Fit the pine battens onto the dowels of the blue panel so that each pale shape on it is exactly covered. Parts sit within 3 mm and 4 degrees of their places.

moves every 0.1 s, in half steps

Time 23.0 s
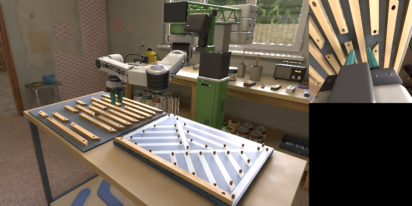C521 R446606528500600499567500574037e503553467

R457546553e441524532
R478550531e475530518
R492540509e497522507
R500522500
hold
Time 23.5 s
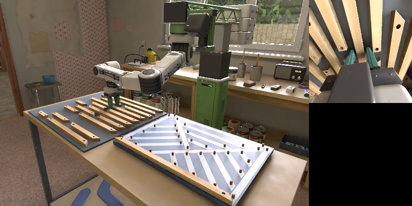C521 R441615534500600500567500574037e496559471

hold
R500500500500500500464
hold
hold
hold
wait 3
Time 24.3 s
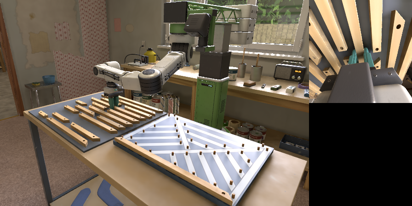C521 R441615534500600500567500574022e496559471

hold
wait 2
R500478500
R504456498
R519434482
R540426463
